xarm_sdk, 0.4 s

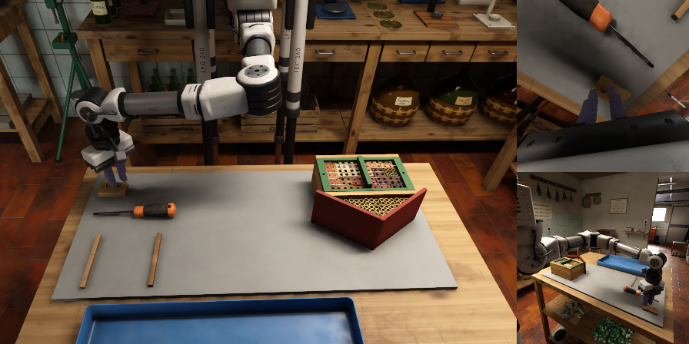R 582 -353 53, 0 1 -100, 76 -65 0, 20. Base. Camera 1328 -45 754, -74 5 -67, 5 100 2
arm.set_servo_cartesian([581.6, -353.4, 53.4, -179.8, -0.4, 49.3])
arm.set_gripper_position(154)
base.move(0.0, 0.0, 0.0)

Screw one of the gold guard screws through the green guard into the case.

arm.set_servo_cartesian([581.0, -353.7, 42.4, -179.9, -0.4, 49.2])
